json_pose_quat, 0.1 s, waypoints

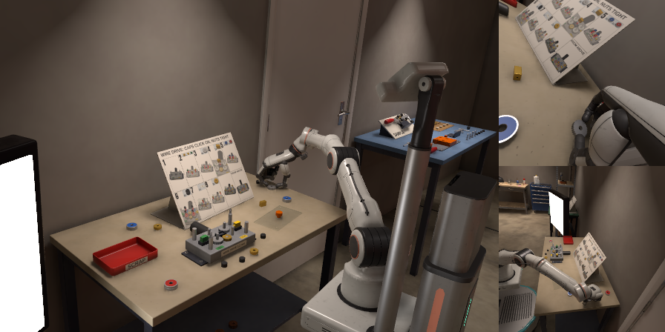R 702 -413 3, 6 3 -100, 86 50 6, 17, tips 24 39 154, 24 92 156, 9 62 102, -14 58 90, -30 56 82. Base. Camera -326 1218 794, 55 -77 -34, -80 -60 6
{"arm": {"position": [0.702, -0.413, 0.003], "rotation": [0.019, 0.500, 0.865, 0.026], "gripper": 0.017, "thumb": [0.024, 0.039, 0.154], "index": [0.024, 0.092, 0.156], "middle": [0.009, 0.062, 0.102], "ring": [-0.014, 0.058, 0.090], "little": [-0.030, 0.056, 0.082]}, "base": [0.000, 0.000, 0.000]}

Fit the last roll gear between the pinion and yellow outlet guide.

{"arm": {"position": [0.702, -0.413, 0.004], "rotation": [0.018, 0.502, 0.864, 0.026], "gripper": 0.002, "thumb": [0.025, 0.043, 0.153], "index": [0.025, 0.088, 0.155], "middle": [0.009, 0.062, 0.100], "ring": [-0.014, 0.058, 0.089], "little": [-0.030, 0.056, 0.080]}, "base": [0.000, -0.001, 0.000]}
